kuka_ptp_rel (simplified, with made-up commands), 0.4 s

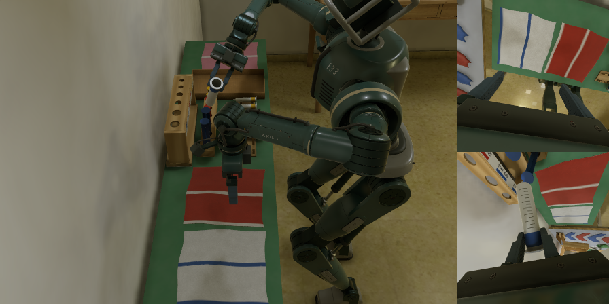R joints 101 50 -91 123 -100 48 -2, 460 -46 300, 44 60 -67, -90 26 -36, 30. L joints -20 120 26 108 118 -85 28, 394 367 301, 0 0 -100, 0 -100 0, 110. Torso joints 346. Base. Camera 346 1184 1195, 5 -72 -69, -100 -3 -4

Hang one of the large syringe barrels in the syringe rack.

R: PTP_REL {A1 -3.22, A2 -1.48, A3 1.69, A4 -4.88, A5 -4.78, A6 -4.05, A7 14.21}
R: GRIP(25.4)
